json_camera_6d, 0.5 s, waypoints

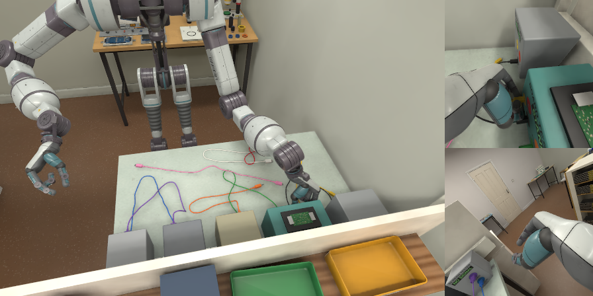R -565 133 884, 64 77 -5, -68 53 -50, 12, tips 22 35 153, 23 80 155, 8 55 93. L 312 243 1006, -15 95 29, -88 0 -47, 0, tips 22 -43 132, 27 -70 136, 9 -56 78. Base. Camera 943, 4 -65 -76
{"right": {"position": [-0.565, 0.133, 0.884], "rotation": [0.358, -0.352, -0.865, -0.683, 0.533, -0.499], "gripper": 0.012, "thumb": [0.022, 0.035, 0.153], "index": [0.023, 0.080, 0.155], "middle": [0.008, 0.055, 0.093]}, "left": {"position": [0.312, 0.243, 1.006], "rotation": [0.446, 0.322, -0.835, -0.883, 0.004, -0.470], "gripper": 0.000, "thumb": [0.022, -0.043, 0.132], "index": [0.027, -0.070, 0.136], "middle": [0.009, -0.056, 0.078]}, "base": [0.000, 0.000, 0.000]}

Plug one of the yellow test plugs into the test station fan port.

{"right": {"position": [-0.565, 0.134, 0.884], "rotation": [0.358, -0.351, -0.865, -0.683, 0.534, -0.499], "gripper": 0.012, "thumb": [0.022, 0.035, 0.154], "index": [0.023, 0.081, 0.155], "middle": [0.008, 0.055, 0.093]}, "left": {"position": [0.311, 0.244, 1.006], "rotation": [0.444, 0.325, -0.835, -0.883, 0.002, -0.468], "gripper": 0.002, "thumb": [0.022, -0.042, 0.132], "index": [0.027, -0.071, 0.136], "middle": [0.009, -0.056, 0.078]}, "base": [0.000, 0.000, 0.000]}
